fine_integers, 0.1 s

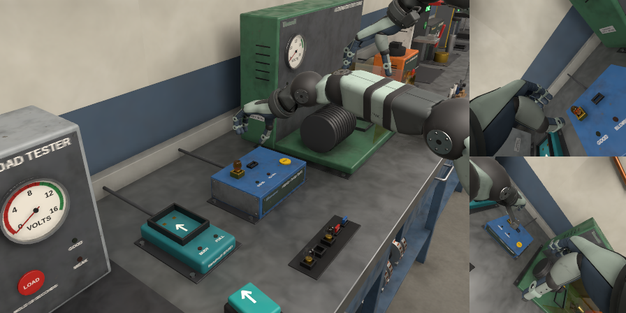R 540 -68 1253, 0 0 -100, 100 0 0, 81, tips 13 -10 103, 18 89 104, 3 90 105, -11 90 102. L 727 103 1104, 28 2 -96, -96 0 -28, 40, tips 13 -13 105, 18 -65 105, 3 -66 105, -10 -66 102. Camera 226 784 1499, 56 -68 -48, -78 -63 -2
53989,-6803,125317,-22217,-22200,38,8060,1251,-1033,10330,1776,8897,10428,329,8961,10529,-1056,8988,10218,72675,10346,110351,-20664,20567,-2799,4001,1273,-1285,10460,1778,-6534,10542,340,-6557,10542,-1040,-6621,10225

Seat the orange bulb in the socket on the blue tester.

done
